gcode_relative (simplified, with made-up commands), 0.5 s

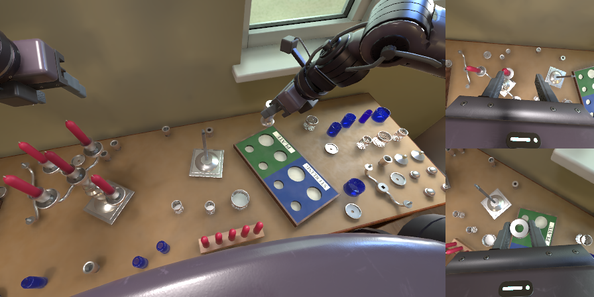R 467 -228 1050, 40 30 -86, 60 -80 0, 33. L 471 197 1186, 50 0 -87, -2 -100 0, 58. Base. Camera 124 -18 1440, 54 -13 -83, -24 -97 0

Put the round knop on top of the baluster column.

T1 G91 G1 X-0.2 Y1.4 Z0.8 A-0.2 B0.0 C0.1 S25.6
T2 G91 G1 X0.0 Y1.9 Z-0.3 A-0.1 B0.0 C0.0 S58.5
M100 (base) 0.2 123.6 -0.5
